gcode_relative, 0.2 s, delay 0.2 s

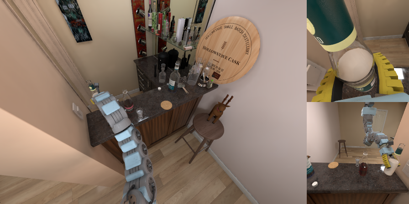R 910 61 1237, 80 21 -57, 26 -97 1, 58. Base. Head -29 49. Camera 288 -38 1758, 58 -32 -75, -48 -88 0

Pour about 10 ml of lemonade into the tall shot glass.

G91 G1 X7.4 Y-34.2 Z32.0 A-0.4 B1.3 C2.9 S47.9
